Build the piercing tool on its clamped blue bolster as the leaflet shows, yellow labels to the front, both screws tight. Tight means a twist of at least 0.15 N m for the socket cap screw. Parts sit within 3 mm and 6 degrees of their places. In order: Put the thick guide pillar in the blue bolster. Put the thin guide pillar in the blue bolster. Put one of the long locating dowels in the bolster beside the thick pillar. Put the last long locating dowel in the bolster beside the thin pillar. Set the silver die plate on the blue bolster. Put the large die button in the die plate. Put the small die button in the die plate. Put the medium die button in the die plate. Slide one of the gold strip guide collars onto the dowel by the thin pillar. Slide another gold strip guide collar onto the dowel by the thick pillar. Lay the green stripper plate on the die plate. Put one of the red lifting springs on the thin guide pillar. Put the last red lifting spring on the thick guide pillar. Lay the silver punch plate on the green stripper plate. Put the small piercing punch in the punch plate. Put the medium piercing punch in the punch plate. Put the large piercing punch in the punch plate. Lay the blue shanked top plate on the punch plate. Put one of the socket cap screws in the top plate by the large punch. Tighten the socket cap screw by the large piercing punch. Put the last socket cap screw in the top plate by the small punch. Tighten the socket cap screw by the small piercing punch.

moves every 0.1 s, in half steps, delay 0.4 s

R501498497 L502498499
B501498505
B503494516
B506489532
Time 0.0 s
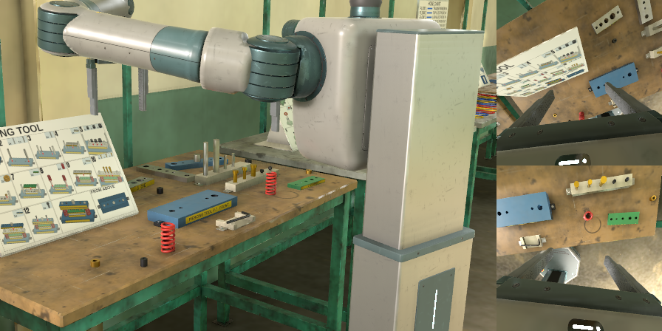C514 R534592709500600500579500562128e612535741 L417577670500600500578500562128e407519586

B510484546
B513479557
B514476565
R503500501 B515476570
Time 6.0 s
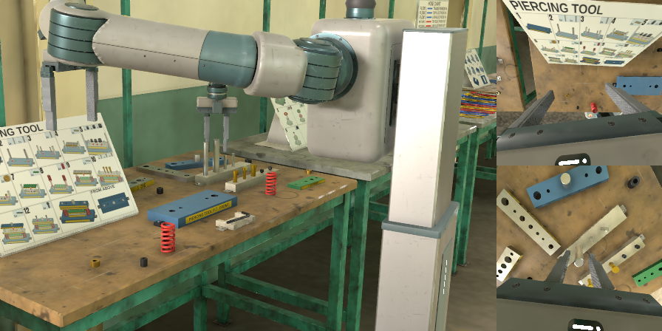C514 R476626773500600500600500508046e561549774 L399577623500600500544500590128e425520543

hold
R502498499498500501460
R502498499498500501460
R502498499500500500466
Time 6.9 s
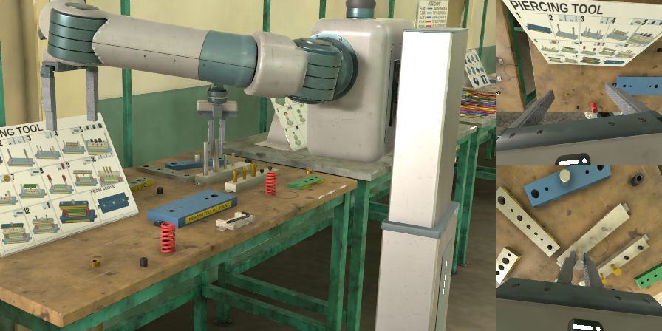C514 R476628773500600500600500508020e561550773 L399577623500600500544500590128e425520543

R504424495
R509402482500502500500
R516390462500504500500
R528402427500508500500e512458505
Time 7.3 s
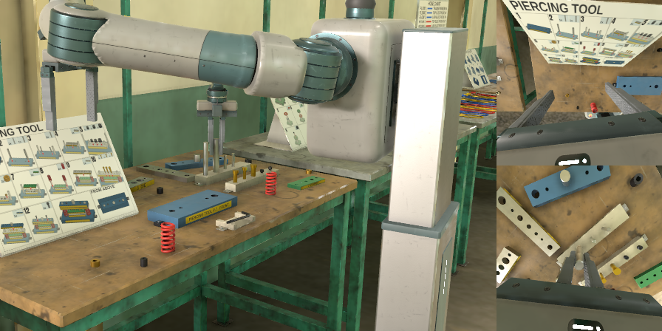C514 R476627773500600500600500508020e561550773 L399577623500600500544500590128e425520543

R537428393500512500500
R539462367500514500500
R538492352499516498500
R527514344499516498500
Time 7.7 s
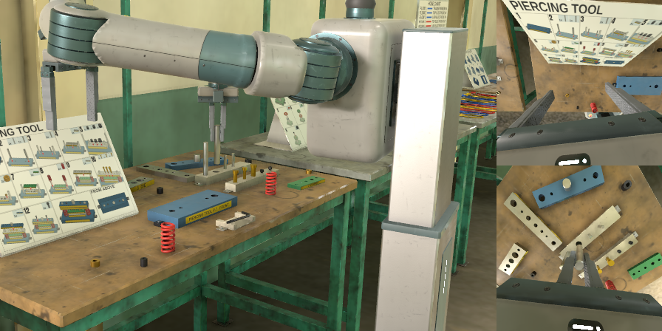C514 R477614771500600500600500507020e563544774 L399577623500600500544500590128e425520543

R517528342499516498500
R505536340497516499500
R495540343498516501500
R483540346498516501500e402532467
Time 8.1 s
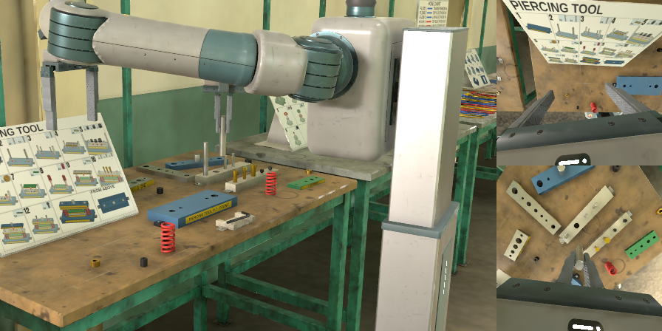C514 R483605753500600501600500500020e565541775 L399577623500600500544500590128e425520542

R476538355500516500500
R475532378500512500500
R478524406500510500500
R485516436
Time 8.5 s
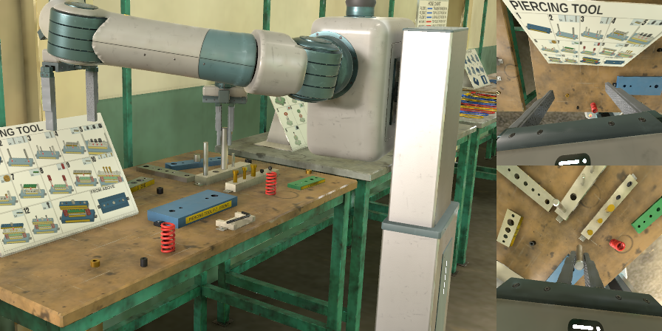C514 R484611729500600501600500491020e556545773 L399577623500600500544500590128e425520543

R491508462498504501500
R496502479
hold
hold
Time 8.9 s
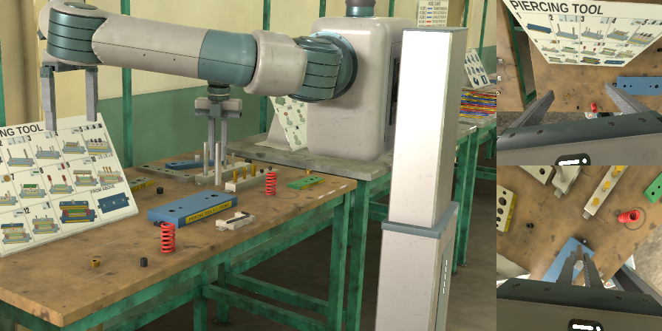C514 R480617708500600501599500484020e541550767 L399577623500600500544500590128e425520543

hold
hold
hold
hold
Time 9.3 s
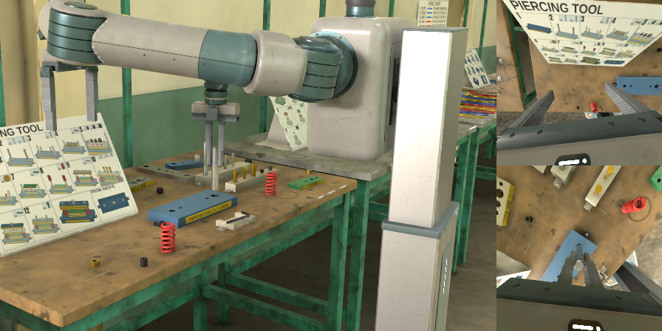C514 R478618703500600500598500482020e537552765 L399577623500600500544500590128e425520542

hold
hold
hold
R503496501
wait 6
R502506499
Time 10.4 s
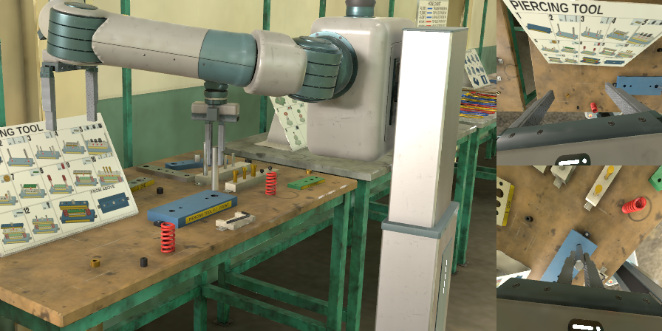C514 R478618704500600500598500482020e537552765 L399577623500600500544500590128e425520542

R503516496498500501500
R503524496
R503524496
R502526499
R502528499
R502526499
R502520499
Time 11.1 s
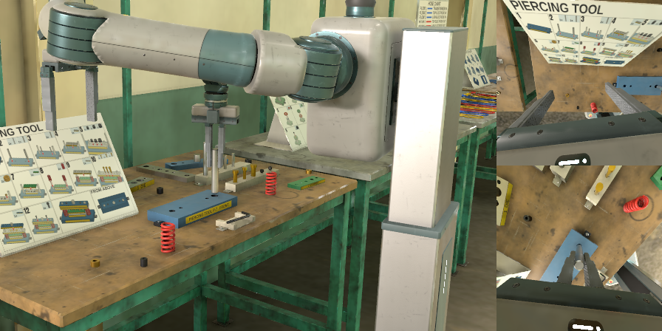C514 R478621703500600500598500482020e537553765 L399577623500600500544500590128e425520542

R502512499
hold
hold
hold
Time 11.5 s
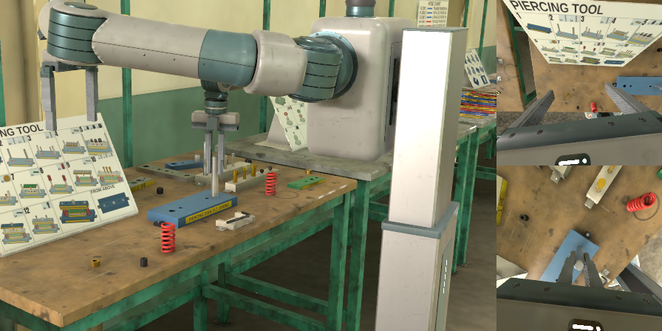C514 R478626703500600499598500482020e538556764 L399577623500600500544500590128e425520542

R502500499500500500520
hold
hold
hold
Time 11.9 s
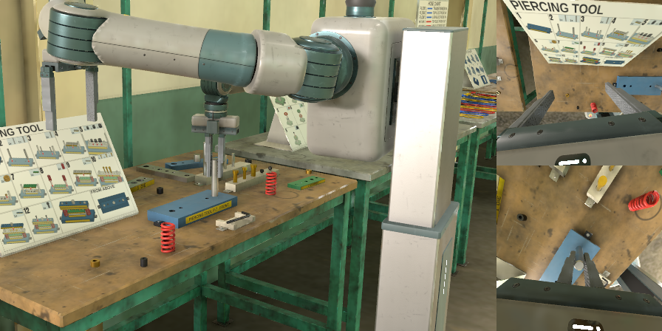C514 R478627703500600499598500482020e538557764 L399577623500600500544500590128e425520542

R502490499
R502476499
R502450499
R502418499
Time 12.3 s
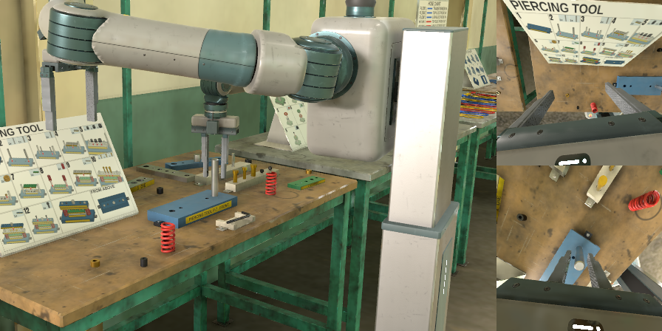C514 R478628703500600499598500482040e538557764 L399577623500600500544500590128e425520542

R501398506
R498392519e501436511
R496410549
R487434588
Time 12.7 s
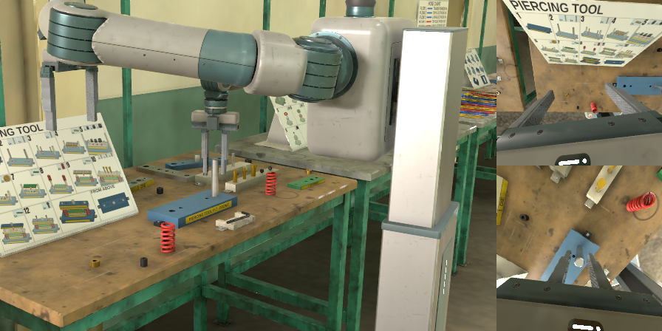C514 R478623703500600499598500482040e538555764 L399577623500600500544500590128e425520542

R482464622
R478484644
R476500654
R475508657
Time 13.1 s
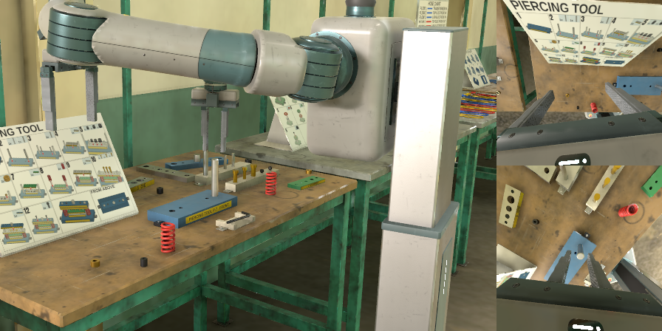C514 R477608707500600500598500482040e538546766 L399577623500600500544500590128e425519543

R476514654
R477514652
R479514637
R484510612
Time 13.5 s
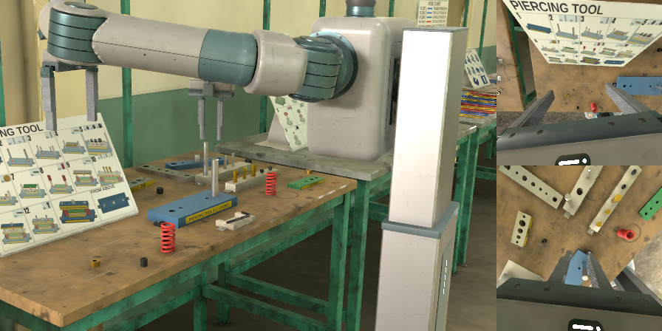C514 R473605730500600499598500482040e547543770 L399577623500600500544500590128e425520542

R488506581
R493504551
R496502527
R499500512
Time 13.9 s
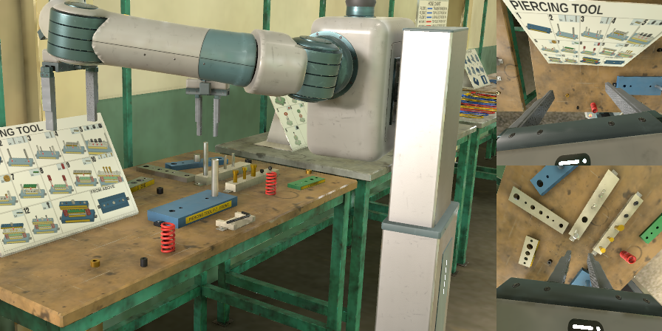C514 R470608753500600498598499482040e553543772 L399577623500600500544500590128e425519542

R500498504503502501500
hold
hold
hold
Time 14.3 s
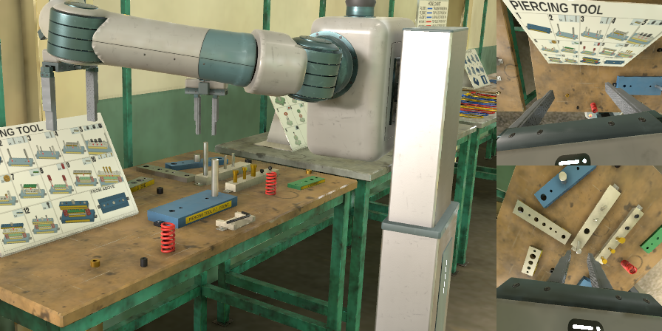C514 R468609762500600499598500482040e553544772 L399577623500600500544500590128e425519542

hold
hold
R501498497
R500498496
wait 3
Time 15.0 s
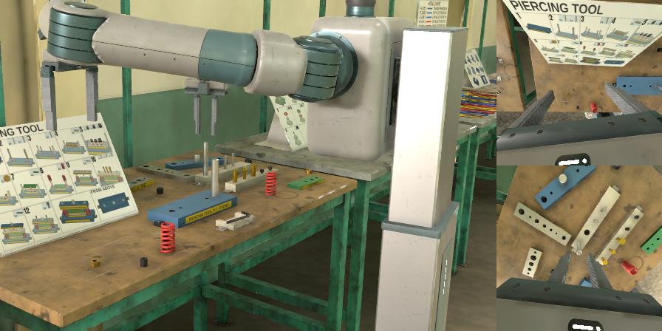C514 R468609762500600500598500481040e553544772 L399577623500600500544500590128e425519542

hold
R504508498
R504522498e495504498
R504540498
R502556499
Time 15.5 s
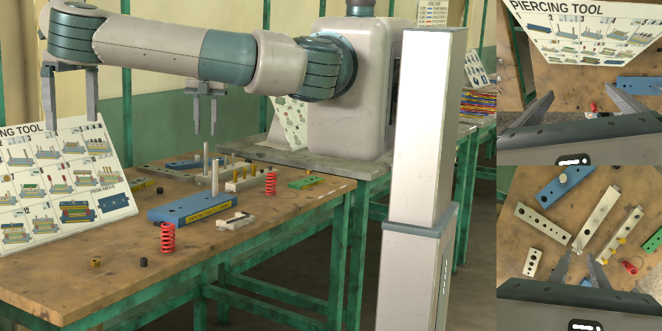C514 R468609762500600500598500481040e553544772 L399577623500600500544500590128e425519542

R502568499
R502574499
R502566499
R501554497
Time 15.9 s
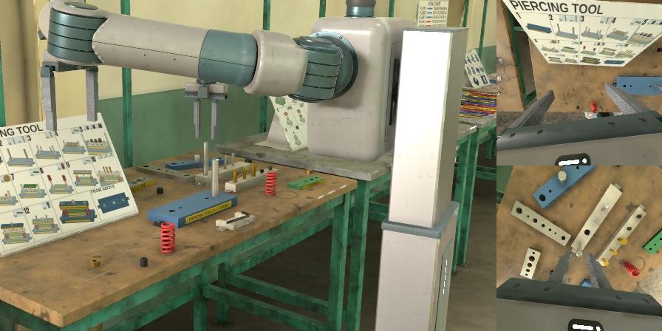C514 R468613762500600500598500481040e553544772 L399577623500600500544500590128e425520542

R501536497
R501522497
R502510499
hold
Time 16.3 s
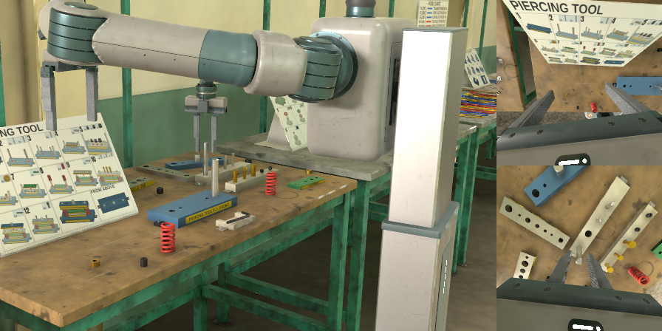C514 R468624762500600500598500481040e553549771 L399577623500600500544500590128e425520542

R502500499
hold
hold
R501498497500500500460
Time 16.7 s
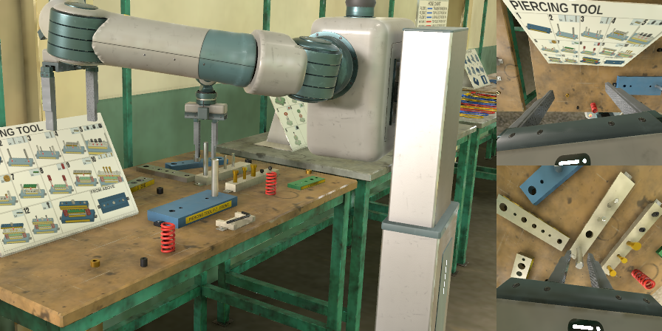C514 R468628762500600500598500481040e553551771 L399577623500600500544500590128e425520542

hold
hold
hold
R502490499
R502474499
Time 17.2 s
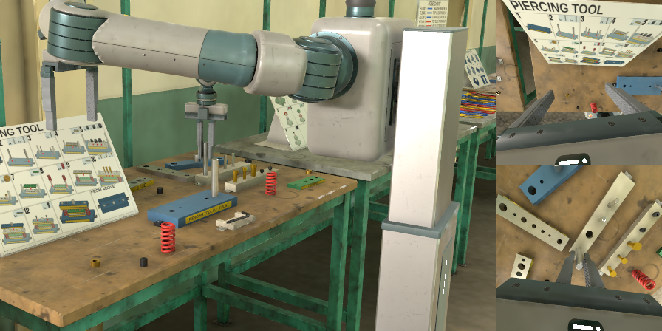C514 R468628762500600500598500481015e553551771 L399577623500600500544500590128e425520542

R502452499
R501430497
R498414479
R493406447
R486418408
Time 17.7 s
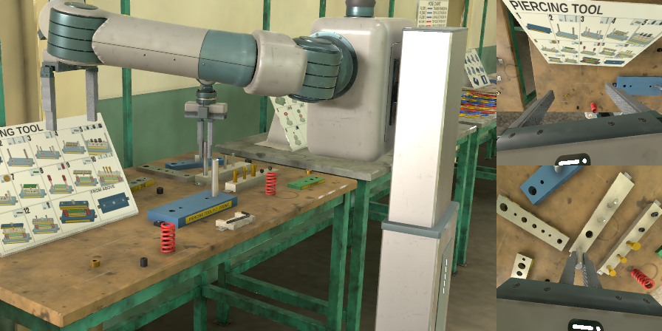C514 R468627762500600500598500481015e553551771 L399577623500600500544500590128e425520542

R481442372
R475470348
R476494337e420506467
R474508333e412510460
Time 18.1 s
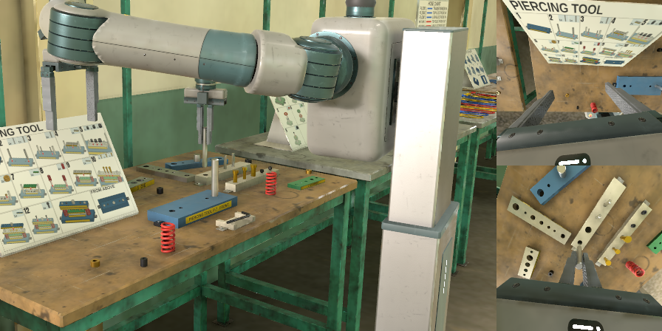C514 R467614758500600500598500481015e552546772 L399577623500600500544500590128e425520542

R476516332
R475518330
R475520330
R473520331
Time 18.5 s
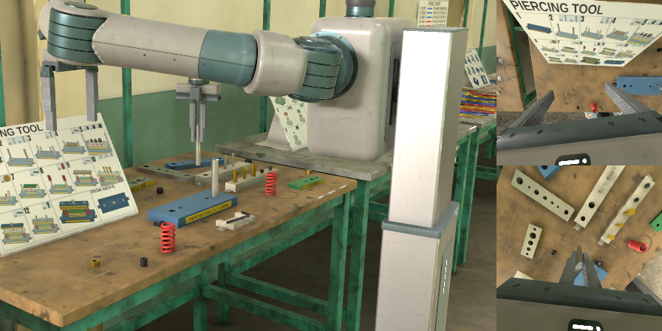C514 R463610735500600500598500481015e543545768 L399577623500600500544500590128e425520542

R476520332
R474520333
R475520335
R478518349
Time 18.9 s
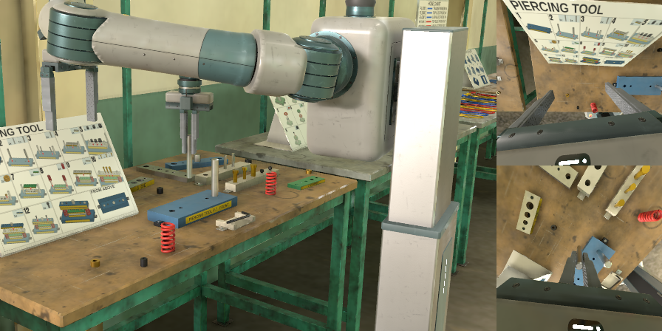C514 R458613708500600500598500481015e528547761 L399577623500600500544500590128e425519542

R482514374
R489510409
R495504442
R499500467
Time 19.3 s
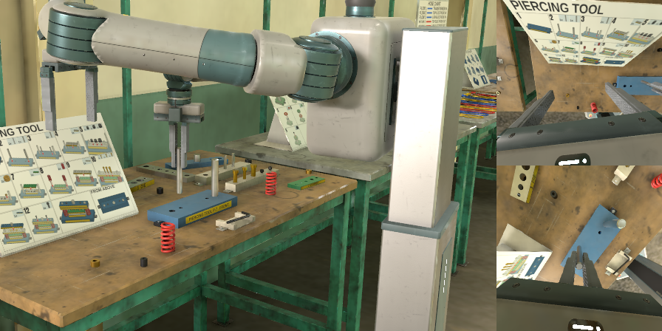C514 R454617682500600500598500481015e512551747 L399577623500600500544500590128e425519542

hold
hold
hold
hold
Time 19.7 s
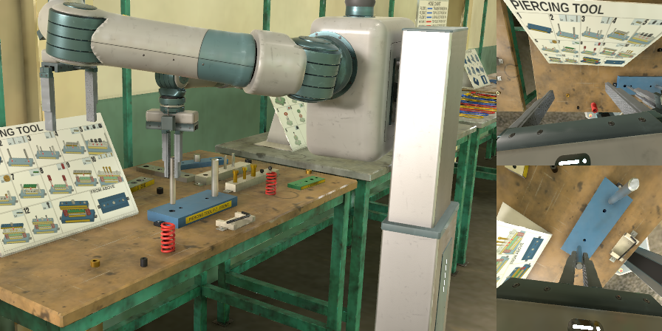C514 R452619667500600500598500481015e502554736 L398577623500600500544500590128e425519542

R503498501
hold
hold
hold
R504498503
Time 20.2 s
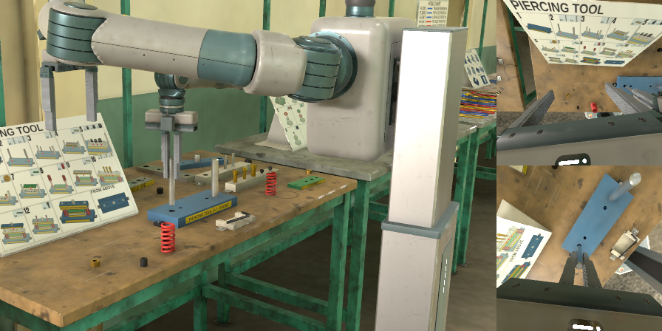C514 R451619666500600500598500481015e501554735 L399577623500600500544500590128e425519542

R505498504
hold
hold
hold
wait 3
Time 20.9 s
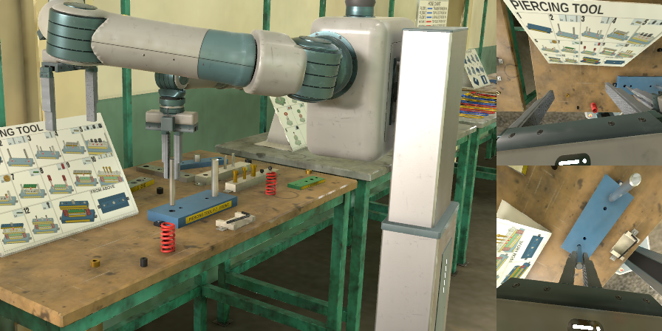C514 R452619666500600500598500481015e501554735 L399577623500600500544500590128e425519542

hold
R502506499
R502516499
R502522499
R502524499
R503528501498500501500
R503532501
R503528501
R503520501
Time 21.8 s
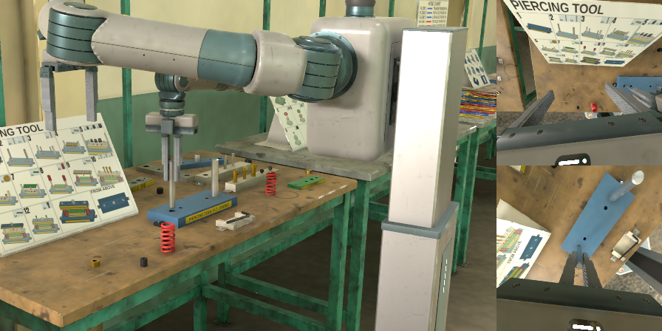C514 R451621666500600500598500481015e501556735 L399577623500600500544500590128e425519542

R503510501
hold
hold
hold
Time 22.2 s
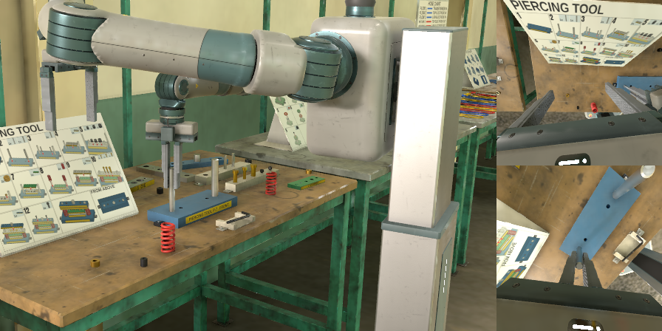C514 R451626666500600499598500481015e502559735 L399577623500600500544500590128e425519542

R503500501500500500519
hold
hold
hold
R502490499
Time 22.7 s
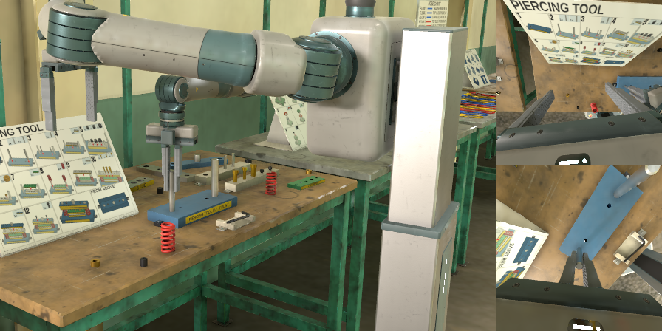C514 R451628666500600499598500481015e502560735 L399577623500600500544500590128e425519542

R502476499
R503448501
R503414501
R505390504
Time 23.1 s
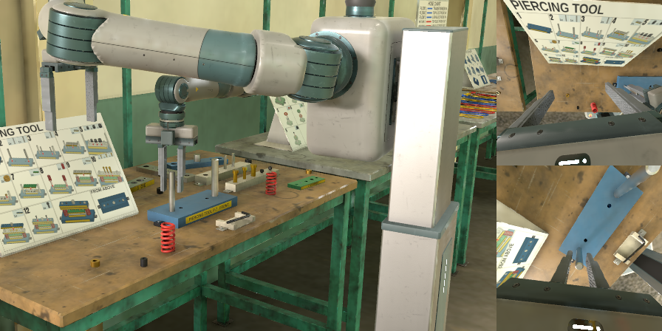C514 R451628666500600499598500481034e502560735 L399577623500600500544500590128e425519542

R506382508
R513398534
R524424569
R536458608
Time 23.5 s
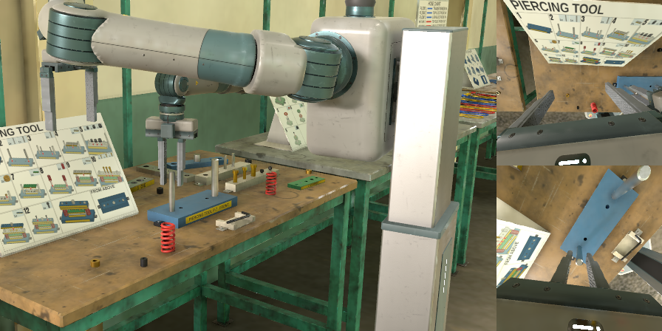C514 R451622666500600499598500481034e501556735 L399577623500600500544500590128e425519542

R542484634
R547506647
R549518650
R549526650
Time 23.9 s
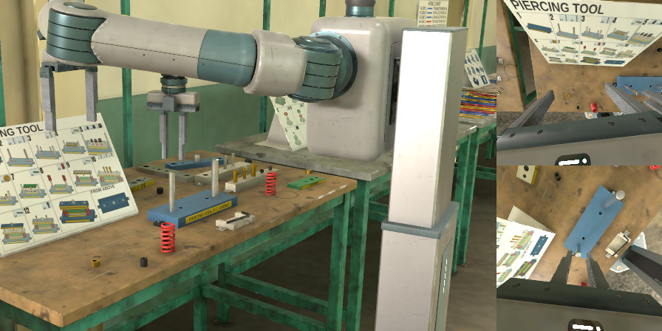C514 R453605670500600499598500481034e503547739 L399577622500600500544500590128e425519542

R549528650e613502574
R548528653e610502565
R548528653e611504557
R550528652e606506549
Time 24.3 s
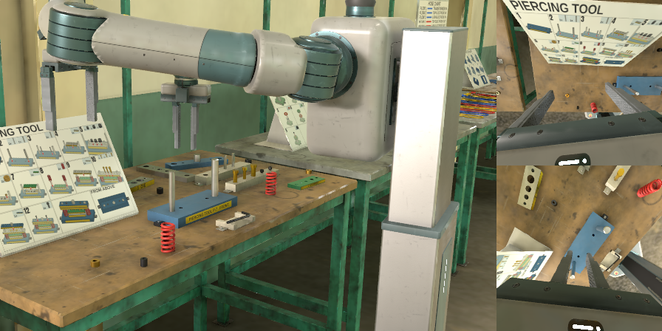C514 R459604692500600499598500481034e518546754 L399577623500600500544500590128e425519542

R550528652e603504541
R550528652e597502535
R547528651
R547528651
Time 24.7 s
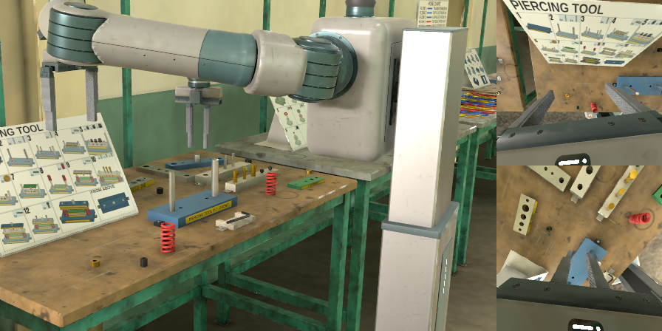C514 R466609716500600499598500481034e536547765 L399577623500600500544500590128e425520542

R547528651
R547528651503500501500
R549528650
R548528649
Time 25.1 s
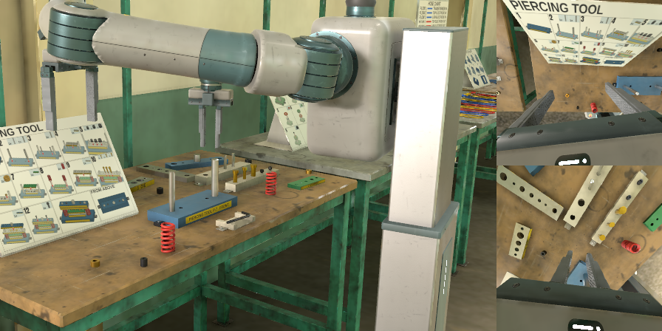C514 R474614741500600499598500481034e554547772 L399577623500600500544500590128e425520542

R547528647
R541524632
R536518608
R526512577
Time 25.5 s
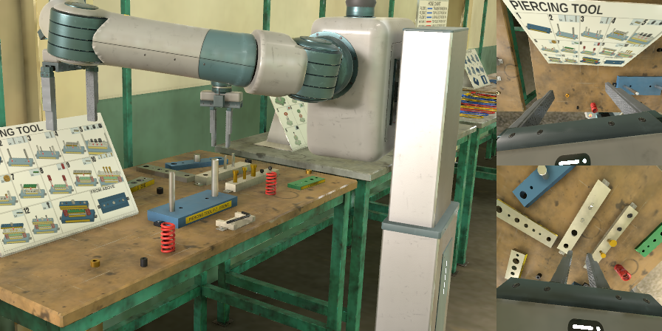C514 R481619765500600499598500481034e566547775 L399577623500600500544500590128e425520542

R516506548
R508502525
R504500512
hold
